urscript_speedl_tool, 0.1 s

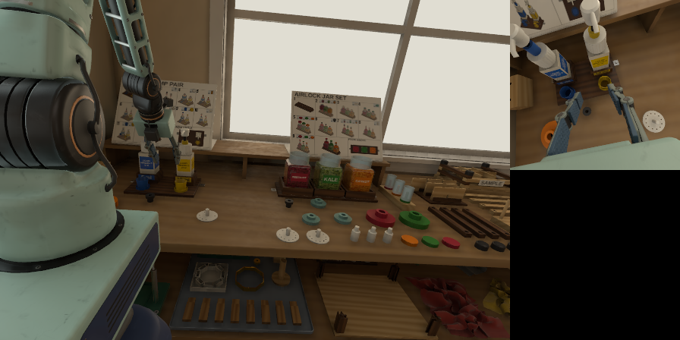R -276 273 795, -1 85 53, 100 -1 3, 60. Base. Camera 1289, 3 35 94, 100 -8 0

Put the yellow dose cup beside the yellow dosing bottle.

speedl(in_tool([-0.004, -0.012, -0.031, -0.01, 0.07, -0.01]), a=5)
rq_move(145)
set_base([0.000, 0.000, 0.00])
